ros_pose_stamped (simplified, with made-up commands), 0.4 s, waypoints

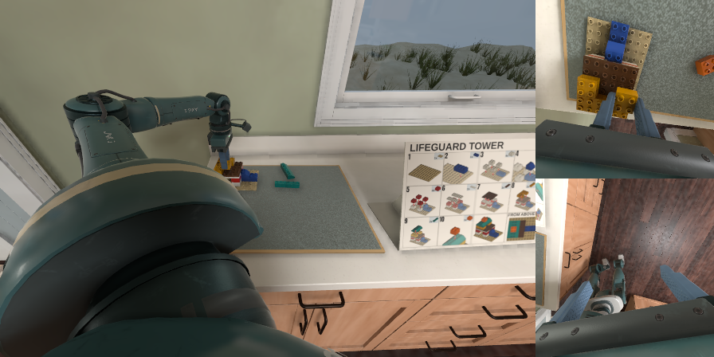R 384 -272 465, 0 0 -100, 0 -100 0, 110. L 275 666 113, -1 1 -100, -58 -81 0, 31. Base. Head 57 37. Camera 76 73 499, 43 67 -60, 84 -54 0
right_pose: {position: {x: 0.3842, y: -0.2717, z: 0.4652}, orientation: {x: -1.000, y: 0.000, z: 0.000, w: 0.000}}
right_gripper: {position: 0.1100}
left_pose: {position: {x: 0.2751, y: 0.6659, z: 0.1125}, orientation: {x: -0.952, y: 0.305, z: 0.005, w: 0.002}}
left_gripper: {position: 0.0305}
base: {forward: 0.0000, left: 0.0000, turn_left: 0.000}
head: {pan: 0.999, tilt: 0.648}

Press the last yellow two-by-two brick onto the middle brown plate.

right_pose: {position: {x: 0.3841, y: -0.2717, z: 0.4653}, orientation: {x: -1.000, y: 0.000, z: 0.000, w: 0.000}}
left_pose: {position: {x: 0.2751, y: 0.6659, z: 0.1065}, orientation: {x: -0.953, y: 0.304, z: 0.005, w: 0.002}}
left_gripper: {position: 0.0002}
base: {forward: 0.0003, left: -0.0002, turn_left: 0.000}
